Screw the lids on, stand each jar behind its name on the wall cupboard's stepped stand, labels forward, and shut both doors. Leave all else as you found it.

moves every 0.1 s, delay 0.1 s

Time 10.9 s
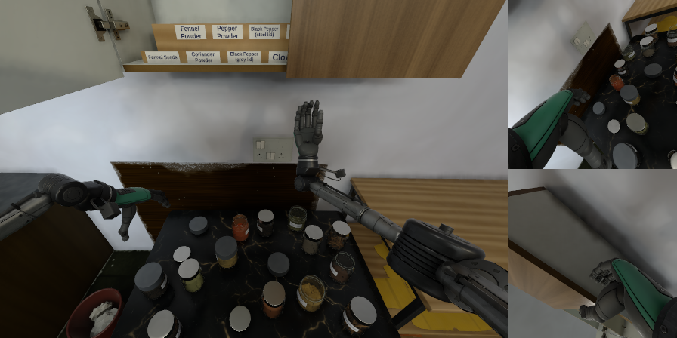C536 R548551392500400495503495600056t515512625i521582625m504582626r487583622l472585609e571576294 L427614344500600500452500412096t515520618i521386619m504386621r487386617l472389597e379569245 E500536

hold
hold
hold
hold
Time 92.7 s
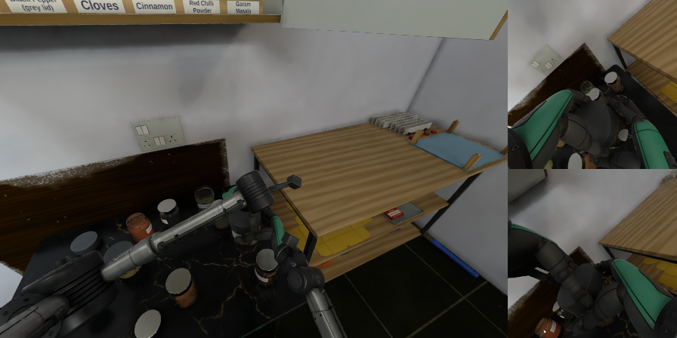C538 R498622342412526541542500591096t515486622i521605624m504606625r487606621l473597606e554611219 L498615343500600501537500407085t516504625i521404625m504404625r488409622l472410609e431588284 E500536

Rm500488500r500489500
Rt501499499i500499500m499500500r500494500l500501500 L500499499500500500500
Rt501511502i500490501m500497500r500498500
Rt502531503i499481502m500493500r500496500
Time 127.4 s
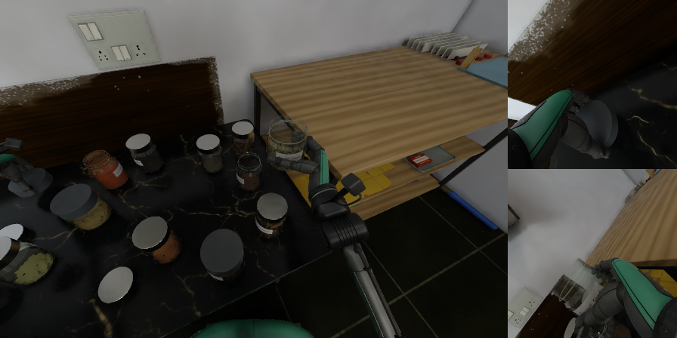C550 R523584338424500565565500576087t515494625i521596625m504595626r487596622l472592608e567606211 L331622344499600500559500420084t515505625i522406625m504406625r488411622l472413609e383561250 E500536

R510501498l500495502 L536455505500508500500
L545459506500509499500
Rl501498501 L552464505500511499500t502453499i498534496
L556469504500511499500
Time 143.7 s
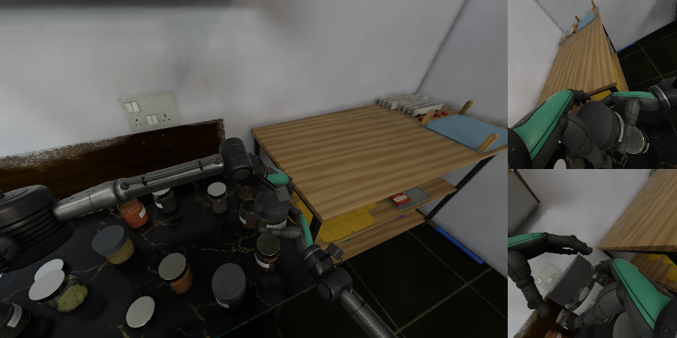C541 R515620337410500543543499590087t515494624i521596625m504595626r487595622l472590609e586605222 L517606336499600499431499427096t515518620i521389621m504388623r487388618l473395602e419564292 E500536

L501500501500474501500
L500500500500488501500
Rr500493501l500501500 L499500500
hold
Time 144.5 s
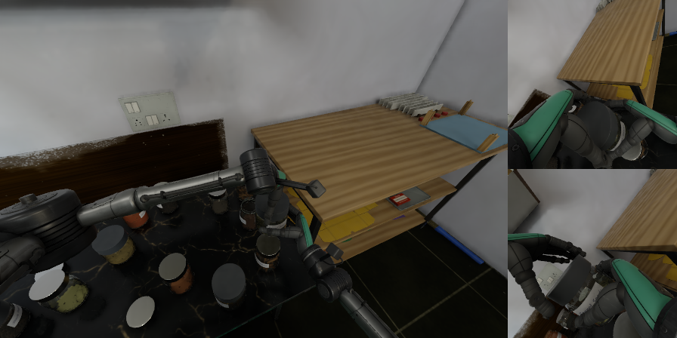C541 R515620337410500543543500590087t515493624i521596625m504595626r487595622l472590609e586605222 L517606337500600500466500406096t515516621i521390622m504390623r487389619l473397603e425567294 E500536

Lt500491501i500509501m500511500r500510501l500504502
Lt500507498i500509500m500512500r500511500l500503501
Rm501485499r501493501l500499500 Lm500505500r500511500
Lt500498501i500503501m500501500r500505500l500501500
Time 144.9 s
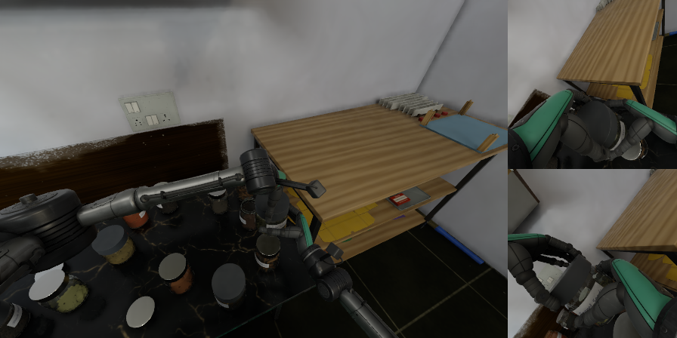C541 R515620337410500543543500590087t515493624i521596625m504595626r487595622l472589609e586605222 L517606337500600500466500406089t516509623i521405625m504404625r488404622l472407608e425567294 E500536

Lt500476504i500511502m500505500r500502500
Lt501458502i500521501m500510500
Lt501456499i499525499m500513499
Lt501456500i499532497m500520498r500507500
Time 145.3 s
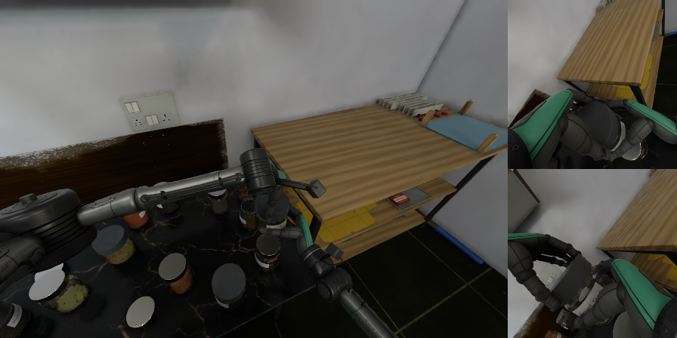C541 R515620337410500543543500590087t516493624i521595625m504594626r488595622l471588610e586605222 L517606337500600500466500406085t516506624i521407626m504405625r487409622l472408608e425567294 E500536

Lt500454500l500505501
Lr500507500
Lt500452500i499530497m501518498r501506500
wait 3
Rt499545501r500495500l501501500
L500501499
hold
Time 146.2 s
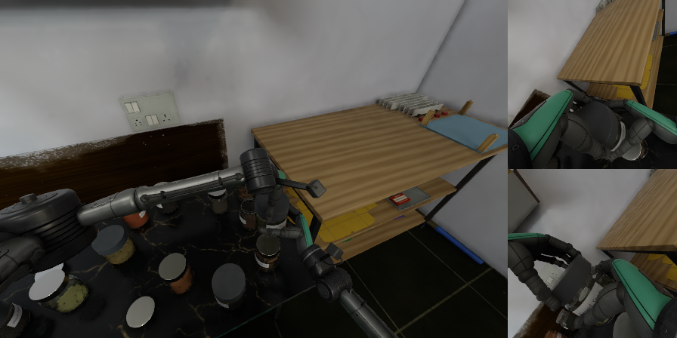C541 R515620337410500543543500590087t515493624i521595625m504594626r488595622l471589609e586605222 L517606337500600500466500406084t516507624i521408626m503407625r488411622l472413609e425567294 E500536

Lt499453500
hold
L500500499500502500500
L500500499500509500500
L500500499499519500500
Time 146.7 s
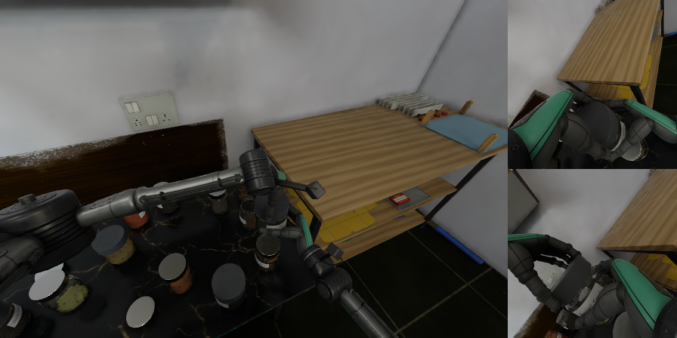C541 R515620337410500543543500590088t514492624i521595625m504595626r488595622l471589609e586605222 L517606337500600500464500407084t516507624i521408626m503407625r487411622l472413609e425567293 E500536

L500500498499532500500
L499500498499542500500
L499500498499546500500
Rt502545501r501494501 L499500498499547500500
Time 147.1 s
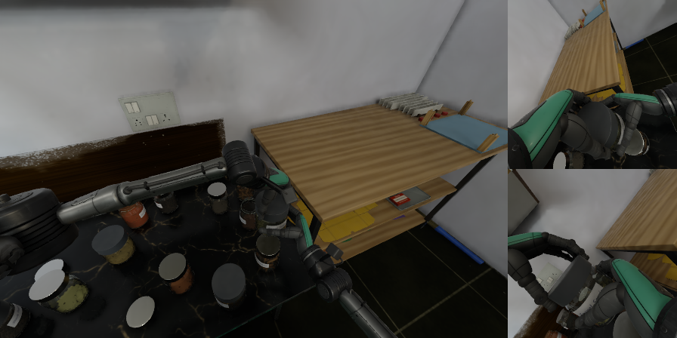C541 R515620337410500543543500590088t514492624i521595625m504594626r487595622l471589609e586605222 L517606336499600500425499434084t516507624i521408626m503407625r487411622l472413609e419565292 E500536

L499501498499547500500t498453500m502519498
L499501498499547500500
L499500498499547500500
L498500498499547500500
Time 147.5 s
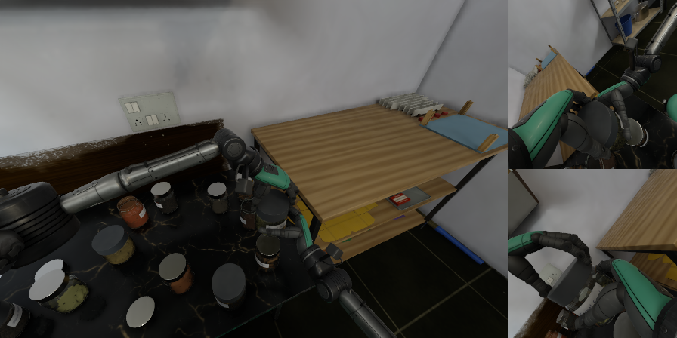C541 R514620337410500543543500590088t514492624i521595625m504594626r488595622l471589609e585605222 L517607335499600500400499494084t516507624i521408626m504407625r488411622l472413609e420563293 E500536

L498501498500542500500
L499501499500536500500e528494510
L499501499500530500500
L499500498500526501500t495454500r501506500
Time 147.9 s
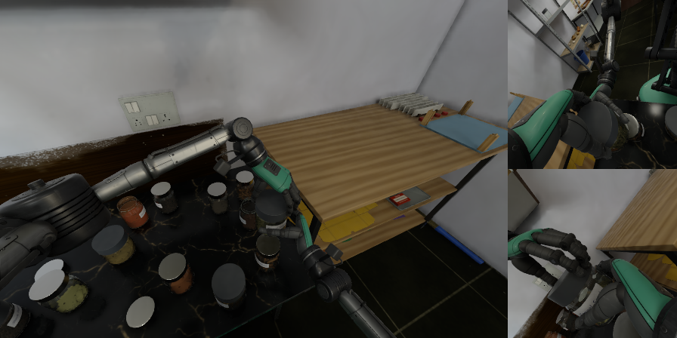C541 R515620337410500544544499590088t514492624i521595625m504594626r488595622l471589609e585605222 L516607335500600500412500548084t519507624i520408625m503407625r487412622l472413609e430562297 E500536

L498500498500522501500t491454500r501506500
L498500498500520501500t488454500i501531497
Rt503545501r500495500 L499501498500515501500t485454499
L499501498500511501500t483454499
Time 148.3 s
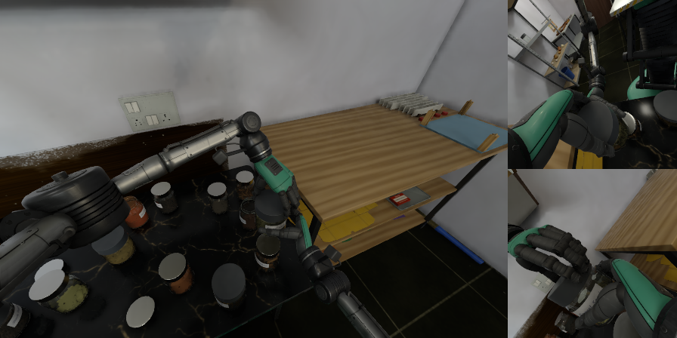C541 R515620337411500546546499589088t514492624i521595625m504594626r488595622l471589609e583606220 L516607335500600500427500569084t524507624i519407625m502407626r487413622l472413609e438560299 E500536

L498500498500509501500t481454499m504518498r502505500
L498500497500508501500
L499501497500509501500t479454498
L499501497500509501500
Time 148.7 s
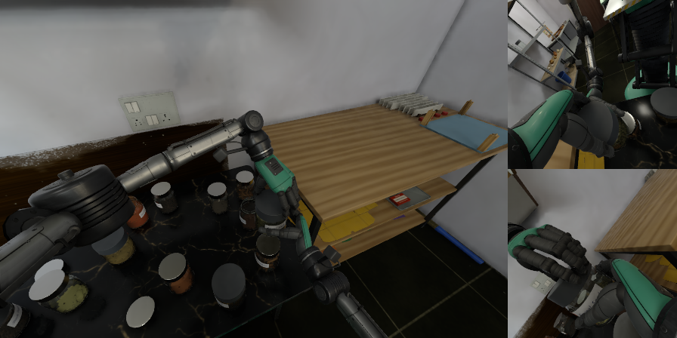C541 R515620337412500547547499588088t514492624i522595625m504594626r488595622l471589609e581607219 L516607335501600500431500572084t523507624i519407625m502407626r487413622l472413609e440560300 E500536

Rt503545501i499469499r500494501 Lt478453498m505518498
hold
hold
L498500498499508502500
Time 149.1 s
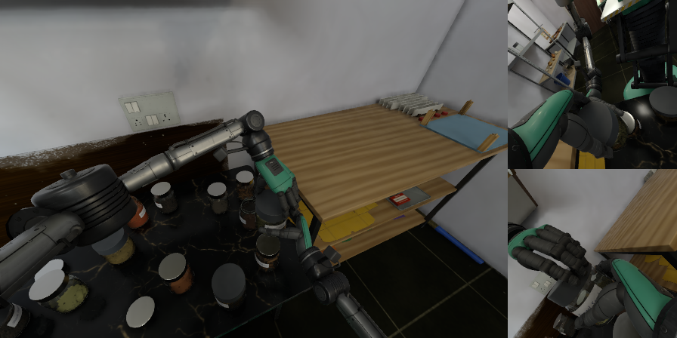C541 R515620337412500547547499588087t515492624i521595625m504594626r488595622l471589609e581607219 L516607335501600500433500574085t520508624i519407625m502407626r487413622l472413609e441560300 E500536

L499500498499511501500
L500500497500511501500t482453498i502531497r502505500
L501500497500510500500t484452498i501529497
hold
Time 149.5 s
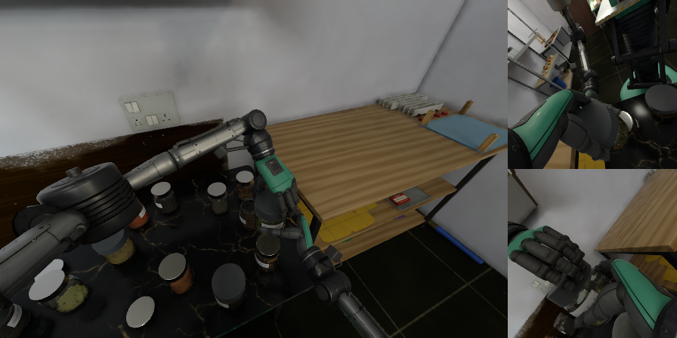C541 R515620337411500546546500589086t516493624i521594625m504594625r488594623l472588609e582606219 L515607335500600500438500579086t514509624i520409625m504407626r487412622l472413609e443559300 E500536

hold
hold
L501500498500498501500t487452499r501505500
L501500498500492501500
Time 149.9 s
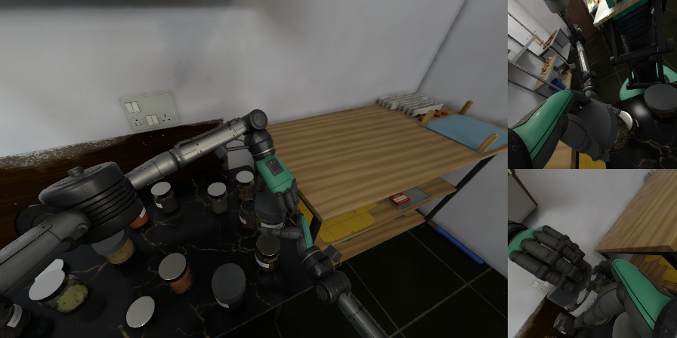C541 R515620337411500547547500589086t516493624i521594625m504594625r488594623l472588609e582606219 L515607335500600500439500579085t513509624i520409625m504407626r487412622l472413609e444559300 E500536

L501499498499489500500e487501498
L501499498499489499500t493453500i500528498m502518498r501505500
L501500499500493500500t497453501
L501500499500498500500t502453502i498527498
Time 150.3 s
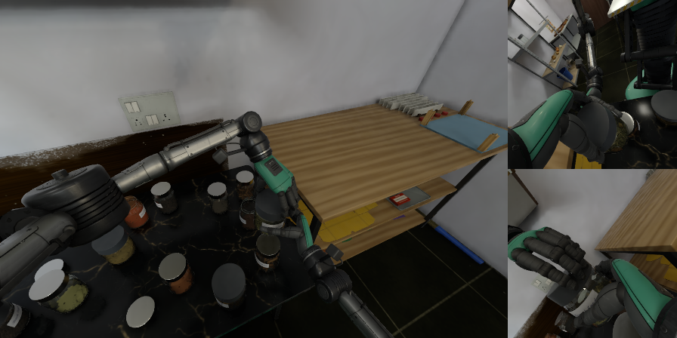C541 R515620337410500545545500590086t516493625i521594625m504594625r488594623l472588609e584606221 L515607335499600500426500567085t503508622i523410626m506407626r489409622l472413609e438560299 E500536

Rt500544501i500470499r500496500 Lt506453502m500518498r499506500
Lt508453502
R500499500500500500500 Lt509453502
Lt509453502m499518498r499506500
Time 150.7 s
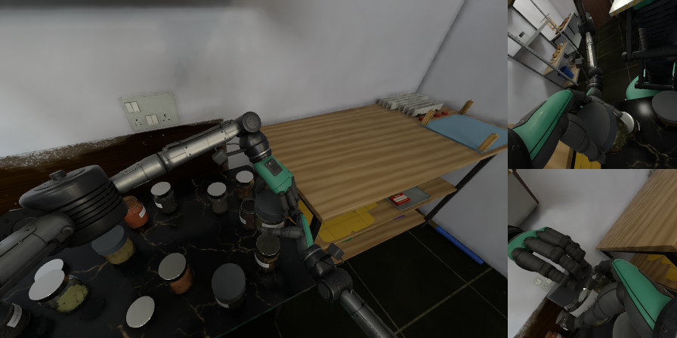C541 R515620337410500543543500590086t515493624i521594625m504594625r487594623l472589609e585605222 L515607335499600500426499567085t506509623i523410626m506407626r488409622l472413609e438560299 E500536

Lt509453502i497527497
Lt510453502
R499500500t501538502i500475500m500488500r500496500l500499500 Lt511453502i497528497r500506500
Rt500516503i500490501m500495500r500499500
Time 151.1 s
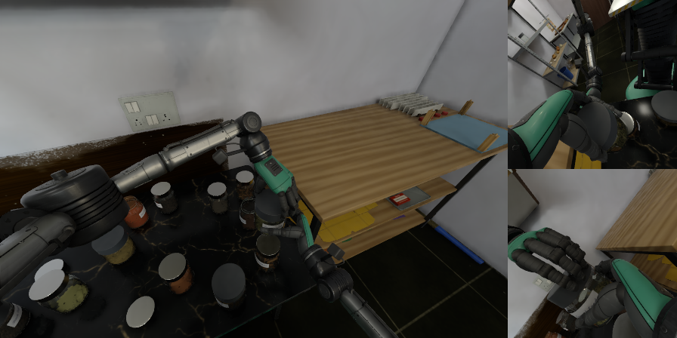C541 R515620337410499543543500590086t514493624i521594625m504594626r487594622l472589609e586605222 L515607335499600500426499568085t510509623i523409626m506407626r487410622l472413609e438560299 E500536

R498499499500500499500t501500500i500501500m500501500r500501500l500501500 Lt511453502i497528497
Rt500499500i500501500l500503499
Rt501500499i500502500m500502500r500502500
Rt501500499i500502500m500502500r500503500l500504499
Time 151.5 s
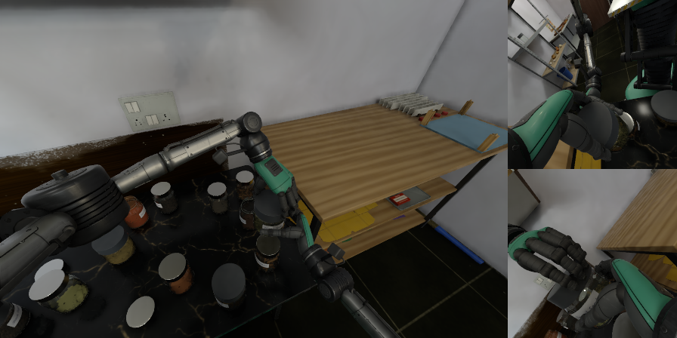C541 R515620337409500542542499591091t513489623i521595625m504595626r487595622l471588610e587605222 L515607335499600500427499568085t516509624i523409626m505408626r487412622l472413609e438560299 E500536

Rt501498498i500504500m500505500r500506500l500506498
Rt501490494i500514496m500515497r500515496l501512495
Rt504485491i500513495m500515496r500514496l501515492 Lt499453501i498530497m500517498r501505500
Rt499491495i500509496
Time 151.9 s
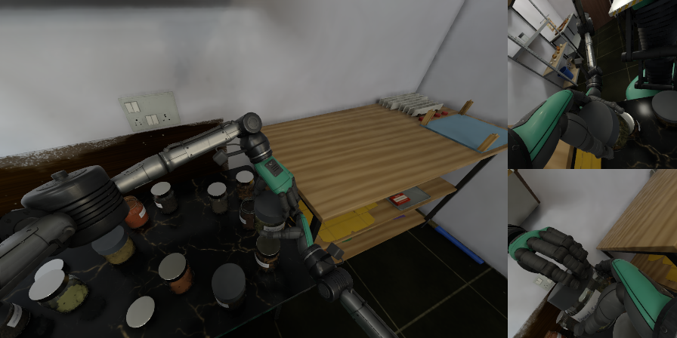C541 R515620337410500543543499590096t514482619i521606623m504606624r487607620l472598606e586605222 L515607335499600500426500567085t521508624i522408625m505408626r487413622l472413609e438560299 E500536

Rt500498500l500507496 Lt497454501
Rt500501502l500505497
Rt501504502 Lt496454501
Rt501504502l499504497
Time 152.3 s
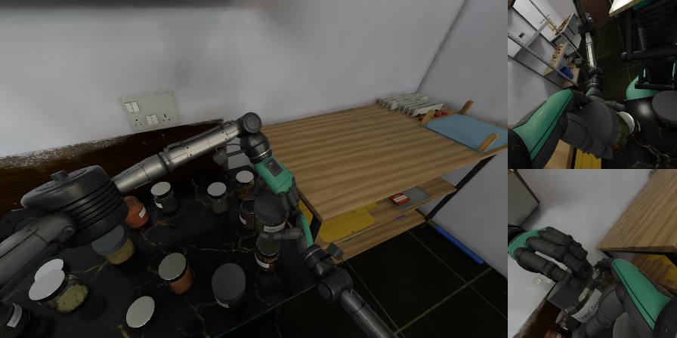C541 R515620337410500543543499590096t515477617i521611621m504612622r487612619l473607600e586605222 L515607335499600500426500567085t520508624i521408625m504408626r487413622l472413609e438560299 E500536

R501500499t502503502 Lt496454501r502505500
R504500498t499502501
R509499495t499501501l499503498
R517499491
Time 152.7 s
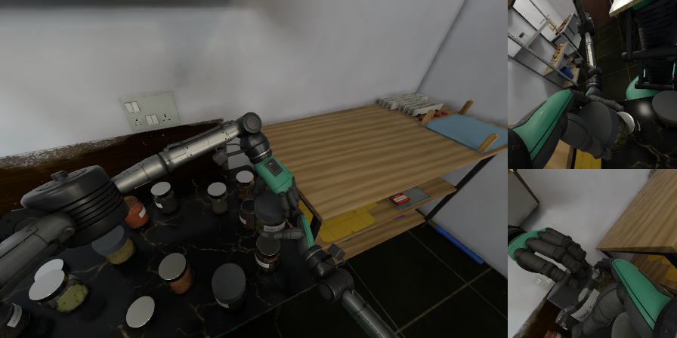C541 R516620336410500543543499590096t516481619i521611621m504612622r487612619l472608600e586605222 L515607335499600500426500567085t517508624i521408625m504407626r487412622l472413609e438560299 E500536

R525499488500499500500 Lt497455501m502518498r502505499
R534498485500498499500l501500500
R539495484500496498500l500499500
R533491485499492496500 L495499501500499500500
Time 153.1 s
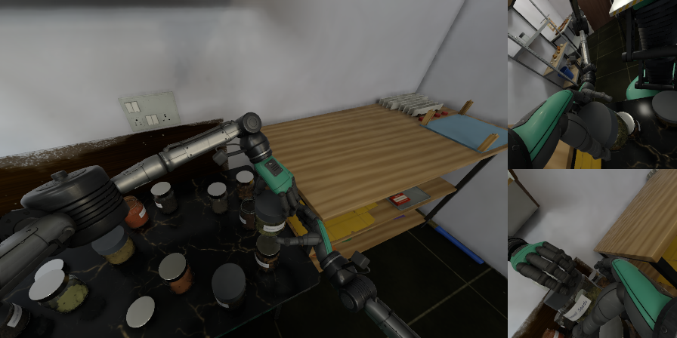C541 R527620331409501542542499591096t515481620i521611621m504613622r487612619l472610598e596599219 L515607335499600500426500567085t515508624i522408625m505407626r488411622l472413609e438560299 E500536

R523485489498489494500l500501499 L488500502500498500500
R507481494497486493500l500502498 L475502504500495500500
R494479498497486493500 L462503506500492500500
R488482500498489494500 L451506508500490500500
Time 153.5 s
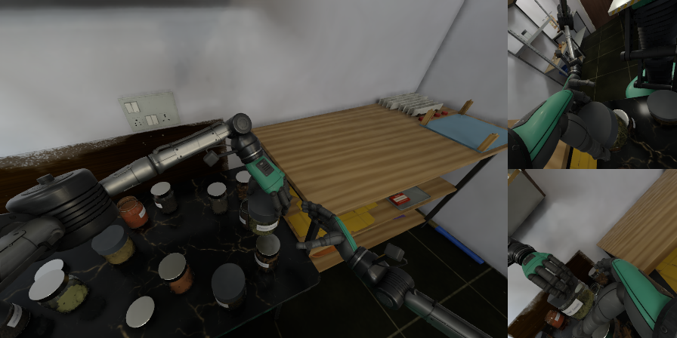C541 R534614327404510526526500597096t515482620i521611621m504613622r487612619l473607600e614583223 L508608336499600500422500563085t515508624i522408625m505407626r488411622l472413609e433561298 E500536

R487487499499492496500 L444508509500489500500e458502485
R491492499l499502498 L442512508500489500500e458501482
L443516507500489500500
L451525506500490500500t501456501m500518498
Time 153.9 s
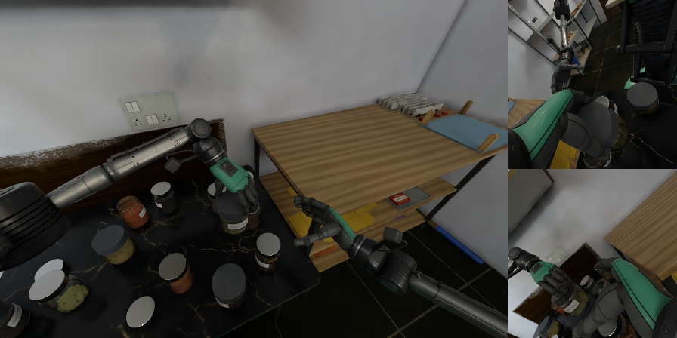C541 R530609326403515516517500599096t515482620i521611621m504613622r487612619l473606601e621576231 L486613340500600500414500550085t515508624i522408625m505407626r488411622l472413609e417562292 E500536

L460532505500492501500
R500500499 L473540503500494501500
L484544502
L493545500500499500500
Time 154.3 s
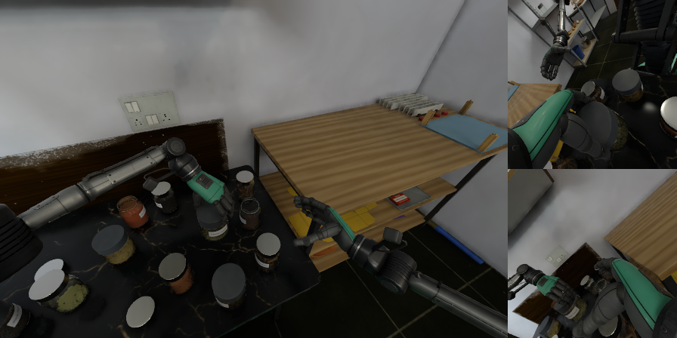C541 R530609326403515516517500599096t515482620i521611621m504613622r487612619l473606601e620576231 L471627342499600499409500541085t515508624i522409625m505407626r488411622l472413609e408566285 E500536

L498542500e510512500
L500534499
L500525500
L500516500
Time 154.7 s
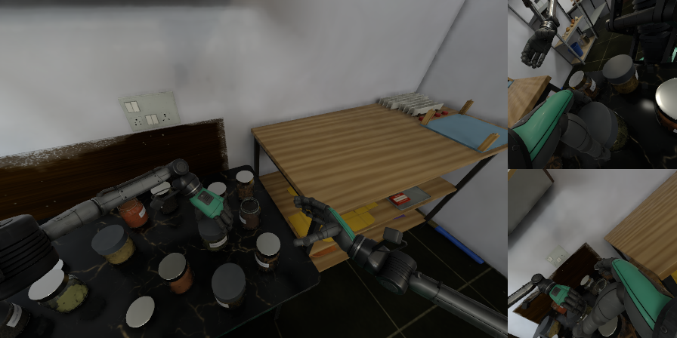C541 R530609326403515517517500599096t515482620i521611621m504613622r487612619l473606601e620576231 L470644342500600499409500541085t515508624i522409625m505407626r488411622l472413609e412572285 E500536

L500509500
L501503499
L501501499
Lt502456502r501506500
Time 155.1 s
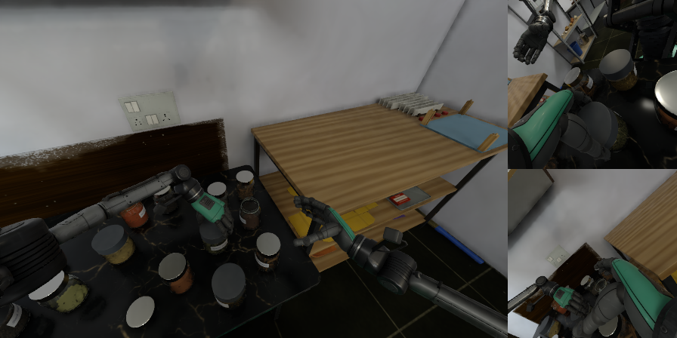C541 R530609326403515517517500599096t515482620i521611621m504613622r487612619l473606601e620576231 L470648342500600499409500541085t515508624i522409625m505407626r488411622l472413609e414574285 E500536

hold
L500498500
hold
L500497500
L500497500
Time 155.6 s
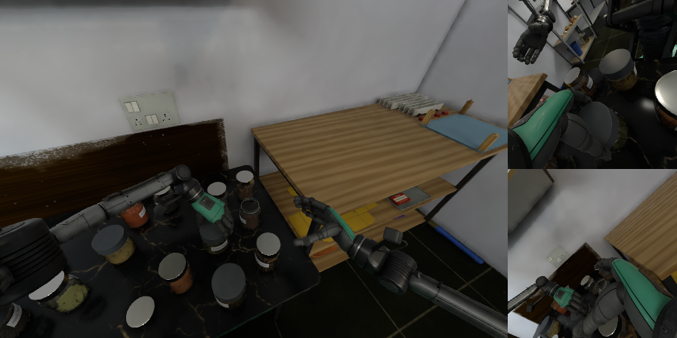C541 R530609326403515517517500599096t515482620i521611621m504613622r487612619l473606601e620576231 L470648342500600499409500541086t517509624i522408625m504407626r487412622l472413609e414574285 E500536

L500497500t500456502r502506500
hold
L500498500
hold
L500499500
L500501500500499500500
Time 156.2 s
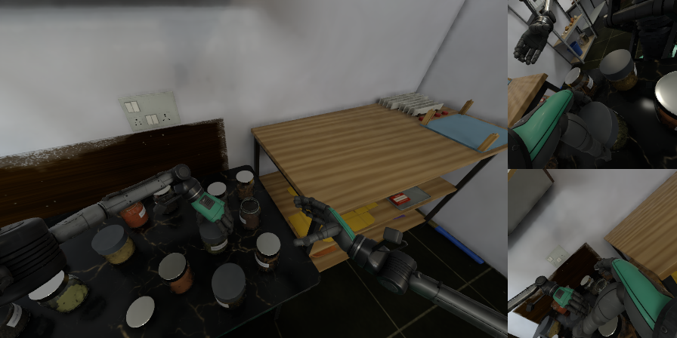C541 R530609326403515517517500599096t515482620i521611621m504613622r487612619l473606601e620576231 L470647342500600499409500541086t517509624i522409625m504407626r488412622l472413609e414574285 E500536

L500503499
L499504499
L499504499
L499504500
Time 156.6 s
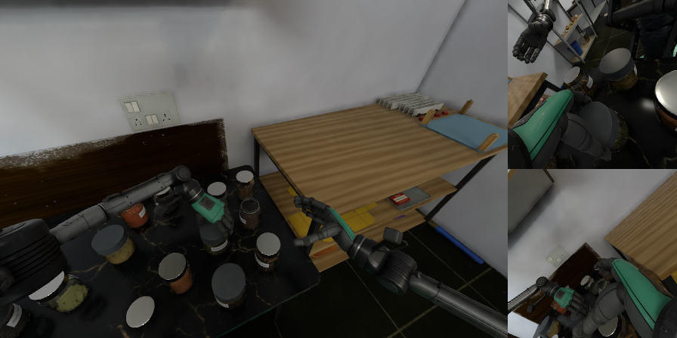C541 R530609326403515517517500599096t515482620i521611621m504613622r487612619l473606601e620576231 L470649342500600499408500540086t517509624i522409625m504407626r488412622l472413609e414574285 E500536

L500504500
L500500500t499456502
hold
hold
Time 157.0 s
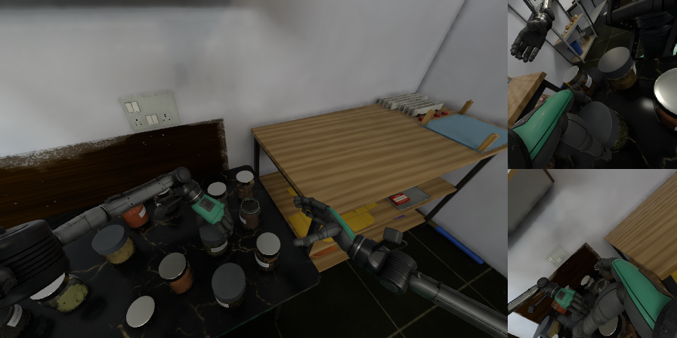C541 R530609326403515517517500599096t515482620i521611621m504613622r487612619l473606601e620576231 L470650342500600499408500540086t517509624i522409625m505407626r488412622l472413609e415575285 E500536

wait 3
Lt498461502i498528498m501516498r501505500
L500499500t499483503i499512500m500507499r501502500
Lt500501500i500499500m500499500r500499500
Lt500501499l500499500
Lt500501499i500498500m500498500r500498500l500498500
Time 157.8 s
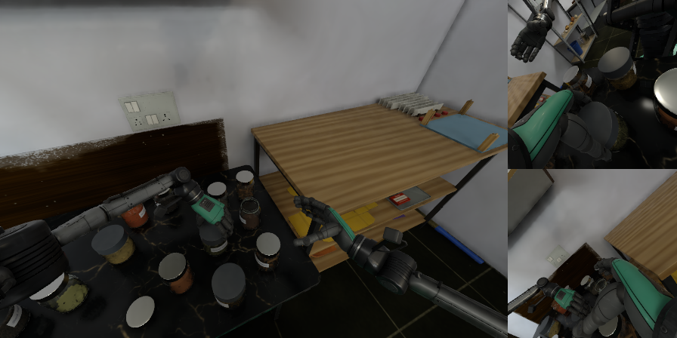C541 R530609326403515517517500599096t515482620i521611621m504613622r487612619l473606601e620576231 L470650342500600499408500540088t517511623i522408625m505406626r488411622l472413609e415575284 E500536

Lt499501499i500498500m500498500r500498500l501500500
Lt499504498i500497500m500496500r500496500l500496499
Lt499508496i499492500m500488500r500488500l500490497
Lt499506497i499488498m500488499r500487499l499486495
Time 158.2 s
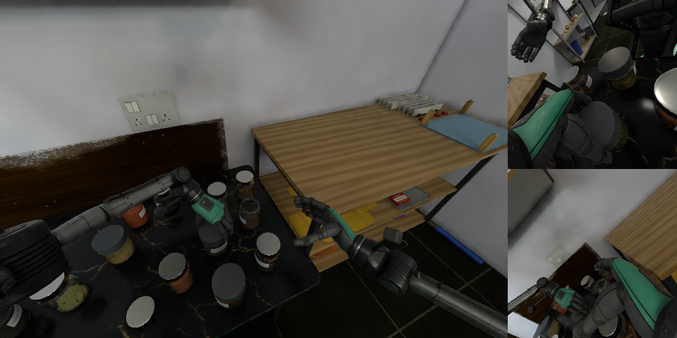C541 R530609326403515517517500599096t515482620i521611621m504613622r487612619l473606601e620576231 L470649342500600499408500540094t517513622i522404625m505403626r488408622l473411609e415575285 E500536

Lr500488499l500490495
L500499500t499499501r500493499l500494497
Lt499497502r500496499
Lt500496502l500496498
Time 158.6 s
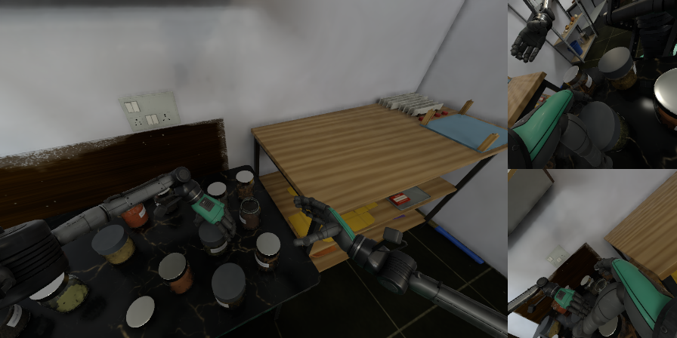C541 R530609326403515517517500599096t515482620i521611621m504613622r487612619l473606601e620576231 L470649342500600499408500540096t515519619i521393623m504392625r488393621l473399604e415575285 E500536

Lt500497502l500496498
hold
L500496500
L500490500
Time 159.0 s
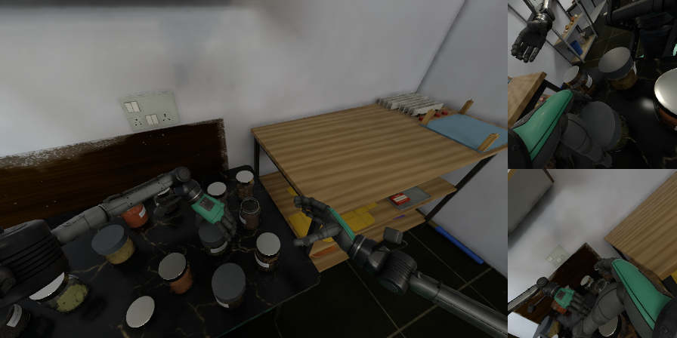C541 R530609326403515517517500599096t515482620i521611621m504613622r487612619l473606601e620576231 L470649342500600499408500540096t515515622i521393623m504391625r488391620l472395602e415575285 E500536

L499480500500499501500
L496472501500497501500
L489466504501492501500
L480463508501487501500
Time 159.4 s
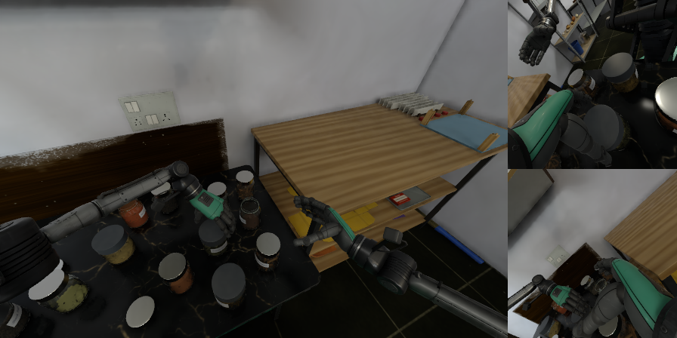C541 R530609326403515517517500599096t515482620i521611621m504613622r487612619l473606601e620576231 L469642342499600500408499538096t515515622i521393623m504391625r488391620l472395602e411572284 E500536

L469467512501480502500
L460475516501473502500
L454485518501469502500e473485482
L450492519501467502500
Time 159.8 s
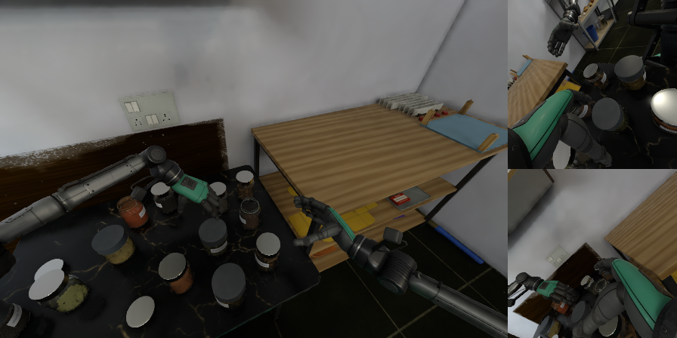C541 R530609326403515517517500599096t515482620i521611621m504613622r487612619l473606601e620576231 L457629347496600501401496512096t515515622i521393623m504391625r488391620l472395602e400567279 E500536

L448497519501467502500
L447501519501466502500
L446502519501466502500
L445503519501466501500
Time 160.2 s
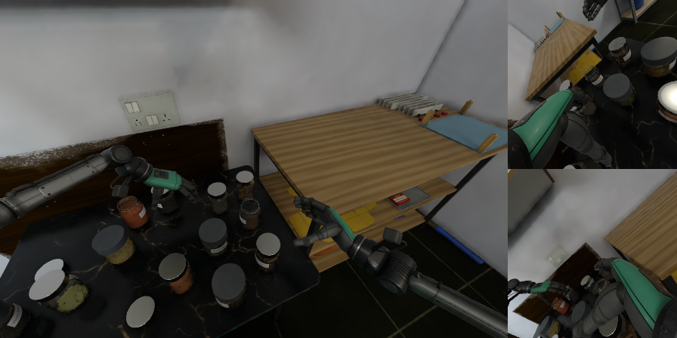C541 R530609326403515517517500599096t515482620i521611621m504613622r487612619l473606601e620576231 L436628355493600499407493464096t515515622i521393623m504391625r488391620l472395602e392563271 E500536

L444504517502467500500
L444504516502467499500e491493490
L443504516502467499500
L443504516503466498500
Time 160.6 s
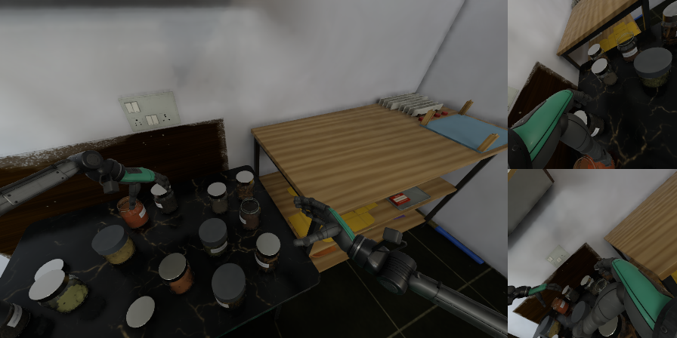C541 R530609326403515517517500599096t515482620i521611621m504613622r487612619l473606601e620576231 L413629362494600497434494425096t515515622i521393623m504391625r488391620l472395602e387560266 E500536

L447505513503469498500
L453505511502473498500
L465504508502480499500
L476502506502486499500
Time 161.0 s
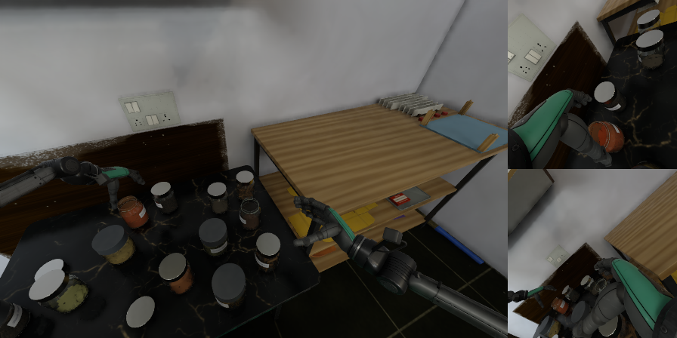C541 R530609326403515517517500599096t515482620i521611621m504613622r487612619l473606601e620576231 L391631368499600499473498404096t515515622i521393623m504391625r488391620l472395602e387560265 E500536

L487501503501492500500
hold
hold
hold
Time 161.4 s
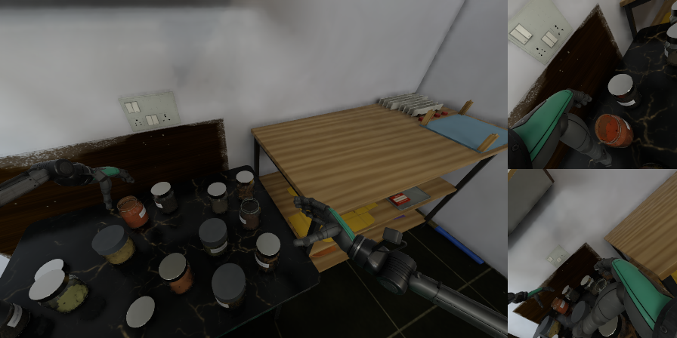C541 R530609326403515517517500599096t515482620i521611621m504613622r487612619l473606601e620576231 L385632370500600500487500401096t515515622i521393623m504391625r488391620l472395602e387560266 E500536

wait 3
L500501499
hold
L500501500
hold
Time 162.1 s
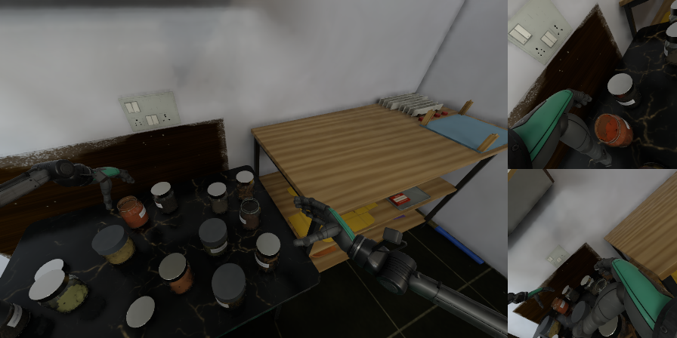C541 R530609326403515517517500599096t515482620i521611621m504613622r487612619l473606601e620576231 L385632370499600500486500401096t515515622i521393623m504391625r488391620l472395602e387560266 E500536

hold
L500505500t500495502i500504502m500505501r500503501l500503502
L500511501500500499500t500494502m500506501r500504501l500504502
L499520501i500504501m500506500r500504501l500504502
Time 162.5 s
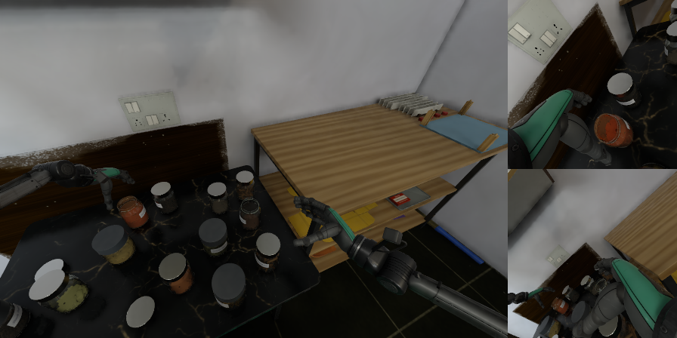C541 R530609326403515517517500599096t515482620i521611621m504613622r487612619l473606601e620576231 L385634370499600500486500401096t515512623i521395624m504394625r488393621l473397603e387561266 E500536

L499526502t500497501i500502501m499504500r500506500l499501500
L499528501t500496501i500503501m499500500r500505500l499500500
L500524500t500488502i500507501m500501500l500500501
L500517499t500498501i500502501l500498499
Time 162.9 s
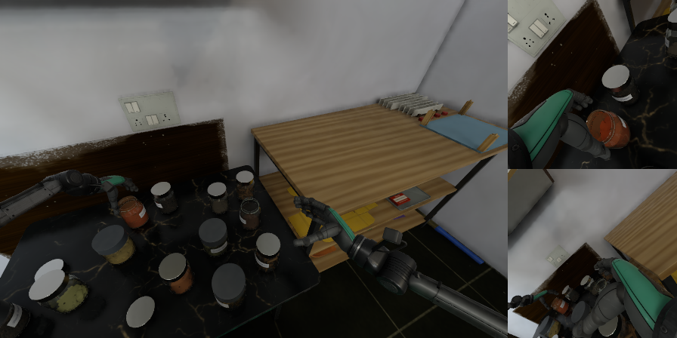C541 R530609326403515517517500599096t515482620i521611621m504613622r487612619l473606601e620576231 L384644371500600500486500401092t515506625i521399626m504398625r488399621l472399604e391566269 E500536

L500509500t500492501i500504501m500504500l500501501
L500504500t500505499i500498499m500501500
hold
hold
